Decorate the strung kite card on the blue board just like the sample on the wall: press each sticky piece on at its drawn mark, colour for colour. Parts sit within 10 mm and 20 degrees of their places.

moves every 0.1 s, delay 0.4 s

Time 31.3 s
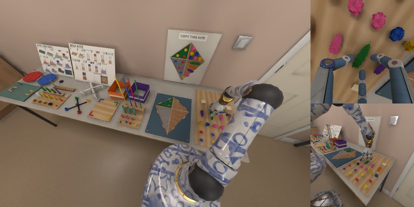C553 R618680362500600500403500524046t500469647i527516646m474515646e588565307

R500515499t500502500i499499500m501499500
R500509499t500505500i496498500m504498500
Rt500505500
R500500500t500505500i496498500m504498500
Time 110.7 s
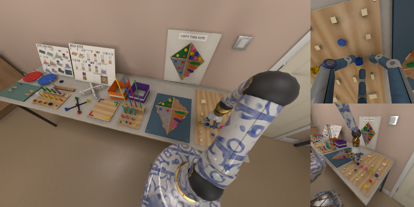C553 R602675335499600500444500583038t500473646i523514647m476514647e571546297

R555501471
R549504474
R541508478
R528511485
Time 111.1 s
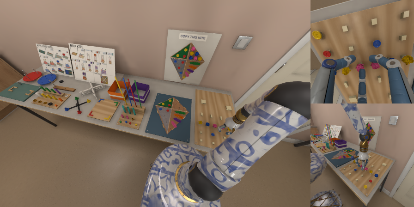C553 R626675322499600500444500583038t500473646i523514647m476514647e584549291

R516511491
R507506497
hold
hold
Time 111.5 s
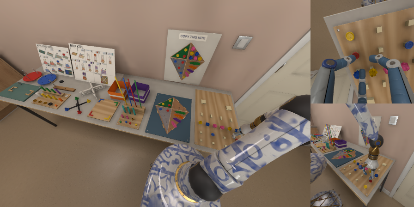C553 R646677311499600500444500583038t500473646i523514647m476514647e596555285

hold
R500508500
R500516500
R501517500501500500500
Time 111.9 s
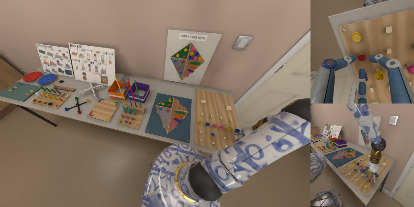C553 R649679310500600499444500583038t500473646i523514647m476514647e599557285

R500514500t500502500i498498500m503498500
R500509500t500505500i496497500m504497500
Rm504497500
Rt500505500i496497500m505497500
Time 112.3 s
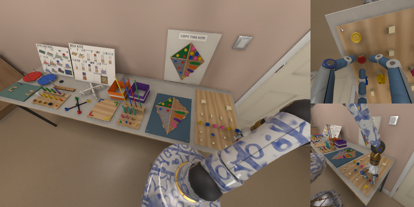C553 R649684310500600500444500583038t500473646i523514647m476514647e601559285

Rt500505500i496497500m505498500
Ri496498500m505498500
Rt500505500i495498500m505497500
Rt500499500i495498500m501500500
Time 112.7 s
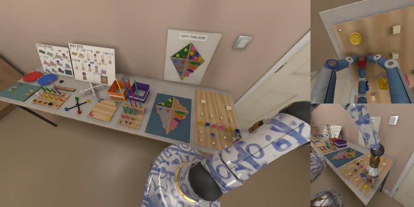C553 R649687310500600500444500583030t500477646i520512647m480511647e603562286

Rt500499500i498499500m500500499
Rt500504498i496497498m506496497
Rt500507497i494497496m508495496
Rt500506498
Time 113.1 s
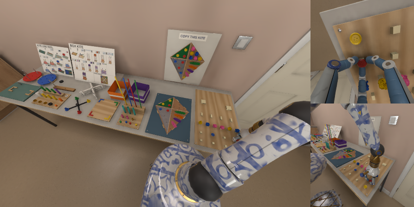C553 R649687310500600500444500583022t500481647i516509647m483510648e603562286

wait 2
R500498500
R500492500i495497498
R500485500e491492501
R499484500e491491501
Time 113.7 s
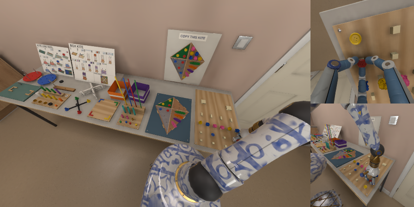C553 R649687310500600500444500583020t500481646i515509646m484509647e603562286

R500486501e493492498
R500492500
hold
hold
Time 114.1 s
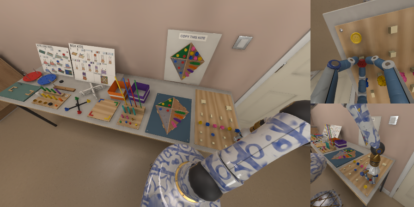C553 R649684310500600500444500583020t500481647i515509646m484509647e601560286

hold
R493494503
R482488507
R466489513
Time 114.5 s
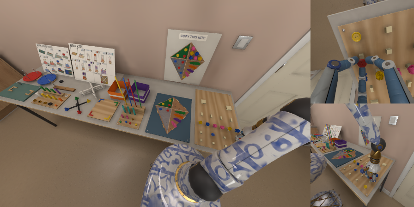C553 R649680310500600500444500583020t500481647i515509646m484509647e599557285

R454493518
R445497522i494498498m508497497
R440499524t500506498m509496497
R438500525t500505498m507496497
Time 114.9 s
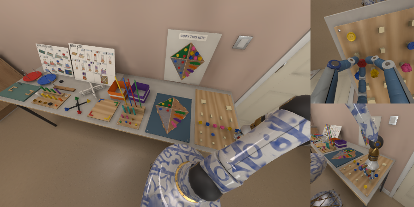C553 R643676312500600501444500583020t500481647i515509646m484509647e596555285

R438500524
R438500524t500505498i493496497m508495496
R438499524i492496496
R439499524499500501500i493497497
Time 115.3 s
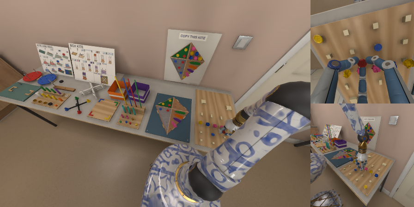C553 R619675322500600501444500583020t500482646i516509647m485510647e584548290

R439500524t500506498i492497497m509495496
R439501524t500506497i491496496m510494495
R438500524i492497497m509495496
R438500524i491496496m509494495e464503512
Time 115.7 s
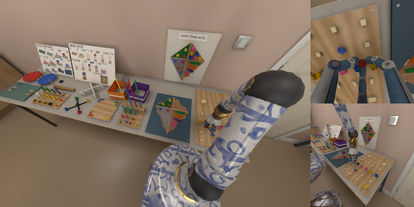C553 R592675333500600500445500583020t500482646i515509647m485510647e569544295

R439500524i492497497
R439500525i491496496
R438500525t500504499i494497498m507496497
R439502524i493497497
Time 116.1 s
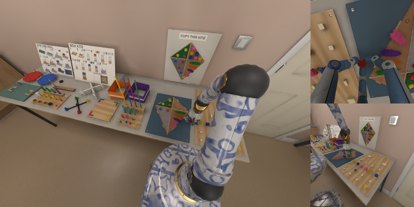C553 R565675343500600500445500583020t500482646i515509647m485510647e555544301

R442506523
R454516518t501506498m508495496
R467523512t500505498i494498497m507496497
R483521507t500501499i498499499m502499499
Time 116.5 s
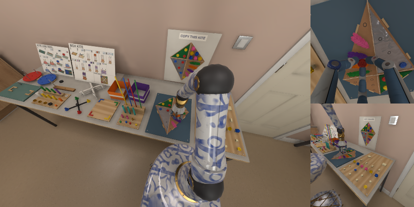C553 R538676354500600500445500583020t500482646i515509647m485510647e539547306

R494515503t500499500i501500500m499500500
R499508501t500498500i501501500m499501500
Rt500498500i502501500m498501500
Rt500497500i502501500
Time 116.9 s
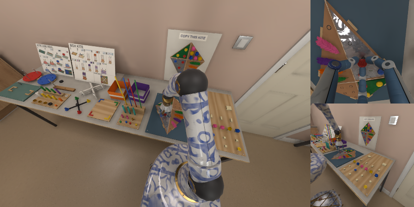C553 R520683361500600499445501583020t500482647i515509647m485510647e528555312

Rt500496500i504502500m495503500
hold
Rm495502500
R501497500m498500500
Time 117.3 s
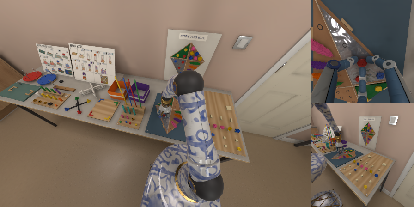C553 R520686362500600500444500583024t500479647i517510647m483511647e527558314

R502493500m500499500
R507492500
R515496501
R516500501
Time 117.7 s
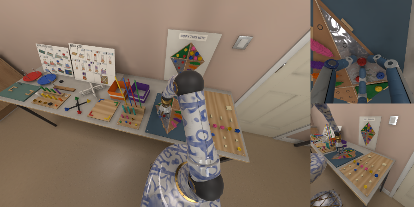C553 R520686362500600500444500583032t500476647i521512647m479513647e527558314

R510503501
R504505500
R501505500
R500503500
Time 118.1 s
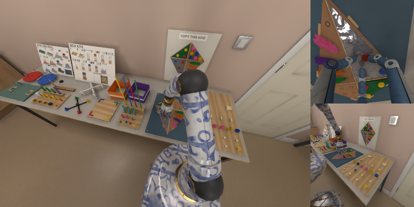C553 R524684362500600500445500583032t500476647i521512647m479512647e529556313

hold
hold
R504494498t500497500i504503501m497502500
R510484495
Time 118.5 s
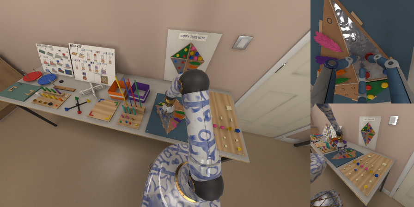C553 R525685362500600500444500583032t500476647i520511646m479512647e531557315

R521476489i503502500
R533474484
R545482478
R553492474
R556498472i499500500
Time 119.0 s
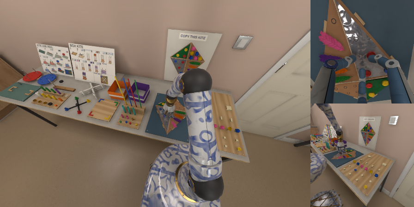C553 R528682361500600500444500583036t500474647i523513647m478513647e532554312

R556499472
R557499471e525493488
R557500471e525495489
R556500472500500499500e528497488
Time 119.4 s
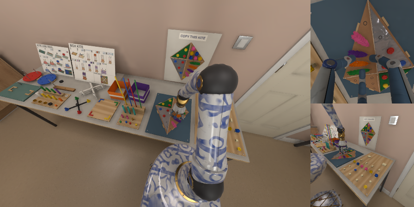C553 R546675352499600500444499583039t500473647i524514647m476514647e543546304

R557500472
R556500472
R556501472
R550504475
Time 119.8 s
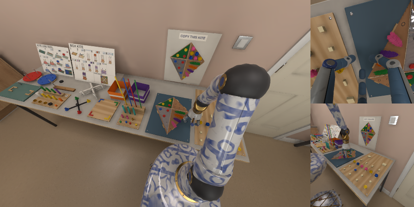C553 R570675340499600500444499583038t500473647i523514647m476514647e555543299

R541508479
R528511486
R517511492
R507506496
